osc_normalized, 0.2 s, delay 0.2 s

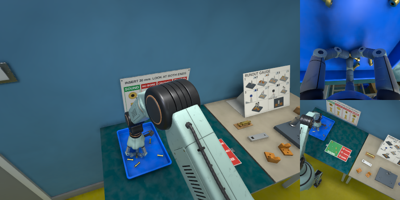R 491 117 3, -12 4 -99, -93 34 13, 5, tips 0 -10 130, 9 5 131, -9 5 131. Base. Camera 55 184 732, 74 -24 -63, -31 -95 0

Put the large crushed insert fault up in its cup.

[-0.033, -0.078, 0.183, -0.009, 0.016, -0.014, 1.00, 0.000, 0.000, 0.000, 0.000, 0.000, 0.000, 0.000, 0.000, 0.000, 0.000, 0.000, 0.000]
